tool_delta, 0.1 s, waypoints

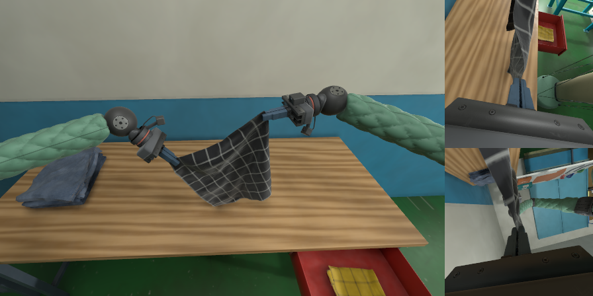R 129 296 493, -97 15 -17, 17 0 -99, 2. L -163 459 465, 65 76 -3, -4 0 -100, 2. Base. Head 0 40. Camera 1605, 0 65 76, 100 0 0

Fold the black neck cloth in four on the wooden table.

R524517495504492500498 L505515476501484498498 B500500500
